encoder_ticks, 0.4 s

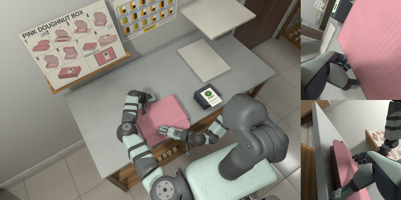R joints 64 21 51 119 -53 54 -146, 386 63 860, 46 20 -86, 53 72 45, 81, tips 15 -15 100, 18 95 101, 4 95 102, -11 96 99. L joints 81 15 79 48 45 -19 -136, 617 72 844, 17 11 -98, -14 99 9, 40, tips 12 -13 104, 17 -65 105, 3 -66 105, -10 -66 102. Torso joints 770. Base. Camera 0 247 1987, 48 -14 -86, -39 -92 -7
2779,2292,2633,3406,1443,2664,386,81,15,-15,100,18,95,101,4,95,102,-11,96,99,2969,2218,2951,2595,2561,1835,498,40,12,-13,104,17,-65,105,3,-66,105,-10,-66,102,770,0,0,2048

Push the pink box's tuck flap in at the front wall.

2780,2298,2617,3367,1430,2601,421,81,13,-16,100,17,94,101,4,95,102,-11,97,99,2969,2217,2951,2594,2561,1835,498,40,13,-14,104,17,-65,105,3,-65,105,-10,-65,102,770,0,0,2048
